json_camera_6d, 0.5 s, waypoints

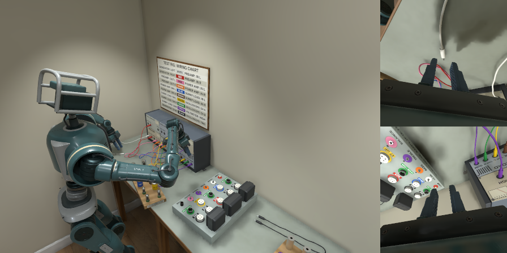R -15 149 1321, 35 75 55, -46 -38 81, 25. L -542 161 1774, 40 86 32, 24 -44 86, 28. Base. Camera 1779, -2 -90 -44
{"right": {"position": [-0.015, 0.149, 1.321], "rotation": [-0.818, 0.536, -0.209, -0.455, -0.380, 0.805], "gripper": 0.025}, "left": {"position": [-0.542, 0.161, 1.774], "rotation": [-0.883, 0.270, 0.385, 0.242, -0.442, 0.864], "gripper": 0.028}, "base": [0.000, 0.000, 0.000]}

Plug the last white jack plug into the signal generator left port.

{"right": {"position": [-0.015, 0.148, 1.321], "rotation": [-0.818, 0.536, -0.209, -0.455, -0.380, 0.805], "gripper": 0.025}, "left": {"position": [-0.534, 0.207, 1.789], "rotation": [-0.884, 0.273, 0.379, 0.235, -0.442, 0.866], "gripper": 0.028}, "base": [0.000, 0.000, 0.000]}
